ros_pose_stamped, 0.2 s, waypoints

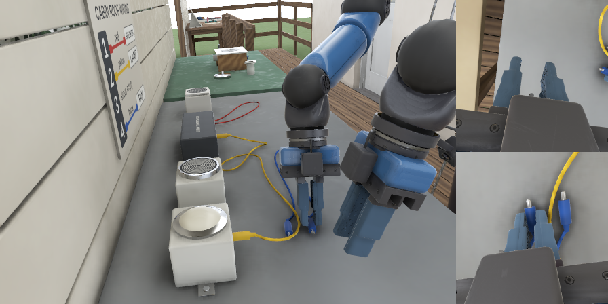R 434 266 23, 5 34 -94, 99 -13 0, 11. L 429 422 98, 34 0 -94, 1 -100 0, 26. Base. Camera 590 772 383, -4 -91 -40, -99 8 -8
right_pose: {position: {x: 0.4343, y: 0.2661, z: 0.0226}, orientation: {x: -0.740, y: -0.649, z: -0.131, w: 0.115}}
right_gripper: {position: 0.0112}
left_pose: {position: {x: 0.4286, y: 0.4218, z: 0.0980}, orientation: {x: -0.985, y: -0.005, z: -0.172, w: 0.001}}
left_gripper: {position: 0.0261}
base: {forward: 0.0000, left: 0.0000, turn_left: 0.000}

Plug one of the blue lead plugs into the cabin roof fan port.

right_pose: {position: {x: 0.4366, y: 0.2521, z: 0.0388}, orientation: {x: -0.750, y: -0.638, z: -0.133, w: 0.113}}
right_gripper: {position: 0.0003}
left_pose: {position: {x: 0.4285, y: 0.4216, z: 0.0982}, orientation: {x: -0.985, y: -0.005, z: -0.172, w: 0.001}}
base: {forward: 0.0000, left: -0.0001, turn_left: 0.000}
